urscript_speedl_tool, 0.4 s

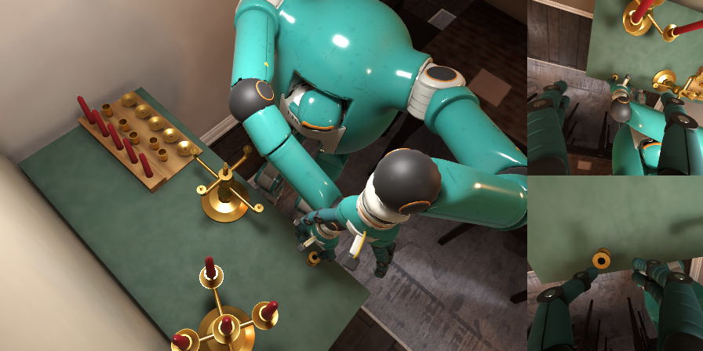R 223 918 283, -2 100 1, -63 -2 77, 47, tips 0 -33 145, 12 32 147, -12 32 147. L 195 572 182, 0 100 0, -85 0 52, 126, tips 0 75 145, 12 -74 147, -12 -74 147. Base. Camera 1014, 9 88 47, 100 -10 0

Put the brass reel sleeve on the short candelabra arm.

speedl(in_tool([-0.003, -0.057, 0.062, 0.03, -0.01, 0.16]), a=5) # right
rq_move(160) # right
set_thumb([0.000, 0.000, 0.000]) # right
set_index([0.000, 0.000, 0.000]) # right
set_middle([0.000, 0.000, 0.000]) # right
speedl(in_tool([0.000, 0.000, 0.000, 0.00, 0.00, 0.00]), a=5) # left
rq_move(0) # left
set_thumb([0.000, 0.000, 0.000]) # left
set_index([0.000, 0.000, 0.000]) # left
set_middle([0.000, 0.000, 0.000]) # left
set_base([0.000, 0.000, 0.000])
